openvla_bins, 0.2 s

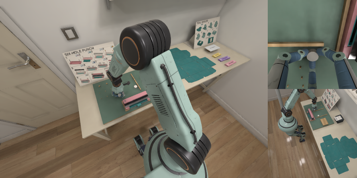R -122 49 758, -1 56 83, -9 82 -56, 23, tips 0 -19 146, 18 9 146, -17 10 146. Base. Head -26 56. Camera 1469, 0 -56 -83

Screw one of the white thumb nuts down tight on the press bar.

128 123 120 128 128 128 15 128 128 128 127 128 128 128 128 128 128 128 128 128 128
